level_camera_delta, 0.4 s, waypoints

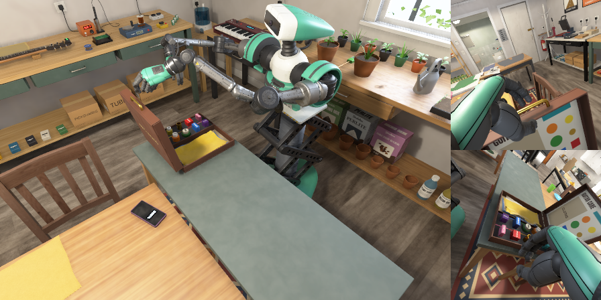R -282 740 1357, 3 100 -8, 32 -9 -94, 14, tips 15 32 124, 23 61 126, 6 62 125, -10 40 66, -21 39 59. L -335 543 945, -49 86 17, 79 35 50, 32, tips 15 -23 124, 24 -70 125, 7 -70 125, -10 -40 66, -21 -39 59. Base. Camera 1717, -3 68 73, 100 4 0

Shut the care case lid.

R500500500500500500501t500500500i500501500m500500500r500500499l500500500 L474508473500489503499t500500500r500499499l500500500 B500500500
